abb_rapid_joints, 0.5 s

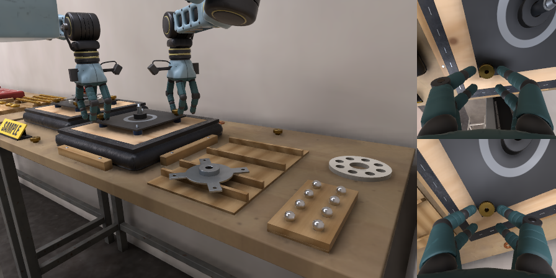R joints 68 35 -85 101 71 -86 0, 442 -104 88, 0 0 -100, 40 92 0, 33, tips 19 -24 131, 19 25 131, -19 25 131, -19 -24 131. L joints 71 31 -101 131 -116 86 4, 264 51 88, 0 0 -100, -17 -99 0, 33, tips 19 25 131, 19 -25 131, -19 -24 131, -19 24 131. Torso joints 741. Base. Camera -182 -669 255, 76 58 -30, 60 -80 -3
T_ROB_R: MoveAbsJ [68.0,35.0,-85.2,101.3,70.8,-85.9,-0.1], vmax, fine, tool0;
T_ROB_R: g_MoveTo 33.0;
T_ROB_R: Set_thumb [19.0,-24.3,130.9];
T_ROB_R: Set_index [18.6,24.9,130.6];
T_ROB_R: Set_middle [-18.6,24.5,131.0];
T_ROB_R: Set_ring [-18.6,-24.4,130.8];
T_ROB_L: MoveAbsJ [70.9,30.7,-100.6,131.3,-116.1,86.0,3.6], vmax, fine, tool0;
T_ROB_L: g_MoveTo 33.5;
T_ROB_L: Set_thumb [19.1,24.8,131.5];
T_ROB_L: Set_index [18.6,-24.9,130.7];
T_ROB_L: Set_middle [-18.6,-24.5,131.2];
T_ROB_L: Set_ring [-18.6,24.2,130.9];
Set_torso [740.6];
Set_base [0.0,0.0,0.0];

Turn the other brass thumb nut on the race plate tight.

T_ROB_R: MoveAbsJ [72.7,31.6,-90.7,100.4,73.5,-83.3,-65.6], vmax, fine, tool0;
T_ROB_R: g_MoveTo 33.5;
T_ROB_R: Set_index [18.6,25.0,130.5];
T_ROB_R: Set_middle [-18.6,24.7,131.0];
T_ROB_R: Set_ring [-18.6,-24.9,130.8];
T_ROB_L: MoveAbsJ [60.9,27.0,-91.5,126.9,-119.8,94.0,67.1], vmax, fine, tool0;
T_ROB_L: g_MoveTo 33.1;
T_ROB_L: Set_thumb [19.0,24.7,131.5];
T_ROB_L: Set_index [18.6,-24.5,130.7];
T_ROB_L: Set_middle [-18.6,-24.4,131.3];
T_ROB_L: Set_ring [-18.6,24.5,131.0];
Set_torso [739.6];
Set_base [0.0,-0.1,0.0];
